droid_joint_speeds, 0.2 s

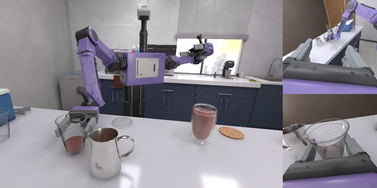R joints 135 39 -9 102 -22 65 144, 614 -545 1015, 87 -47 -16, -48 -88 0, 77. L joints 147 82 51 127 10 -46 99, 407 116 1283, 15 -99 -7, -91 -11 -40, 94. Torso joints 774. Camera 1051 -540 1259, -85 45 -28, 46 89 3

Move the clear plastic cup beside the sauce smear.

[0.17, -0.05, -0.04, 0.34, -0.12, 0.17, -0.08, 0.20, 0.00, 0.00, 0.00, 0.00, 0.00, 0.00, 0.00, 0.00, 0.000]
